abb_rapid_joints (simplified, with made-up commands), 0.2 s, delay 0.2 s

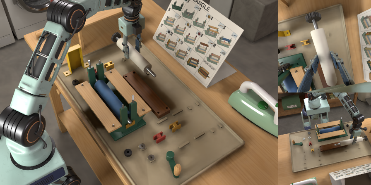R joints -28 46 -7 67 6 67 -70, 598 250 120, 0 0 -100, 100 0 0, 47. Torso joints 368. Base. Camera -9 -695 1112, 37 55 -75, 83 -56 0
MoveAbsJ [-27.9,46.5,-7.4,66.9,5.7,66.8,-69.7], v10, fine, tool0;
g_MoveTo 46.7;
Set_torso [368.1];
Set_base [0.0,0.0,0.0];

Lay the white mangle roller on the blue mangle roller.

MoveAbsJ [-28.8,31.1,-9.8,83.6,5.4,65.9,-72.1], v400, fine, tool0;
g_MoveTo 37.4;
Set_torso [368.9];
Set_base [-0.1,0.1,0.0];
